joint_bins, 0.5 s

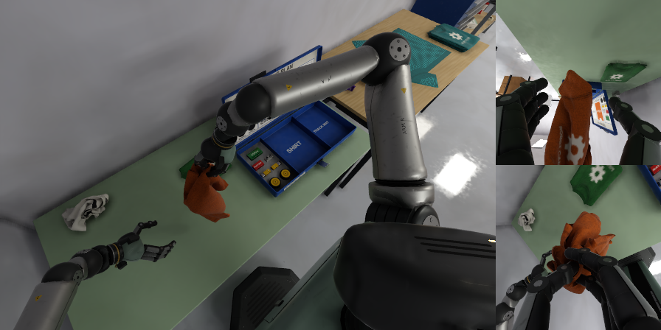R joints 129 29 -108 113 -61 19 -56, 520 -34 471, 25 25 -94, -52 -78 -35, 0, tips 0 -7 144, 23 -10 141, 0 10 150, -23 -1 144. L joints 90 61 -114 96 -34 35 -45, 530 203 235, 1 -74 -67, 100 1 0, 92, tips 0 56 145, 23 -53 147, 0 -54 147, -23 -54 147. Torso joints 872. Base. Camera 191 115 1053, 38 -36 -85, -65 -76 3

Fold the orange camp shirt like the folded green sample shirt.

137 126 121 126 133 135 76 1 128 128 128 128 128 128 128 128 128 128 128 128 128 128 128 128 128 128 128 187 128 128 128 128 128 128 128 128 128 128 128 128 128 128 128 128
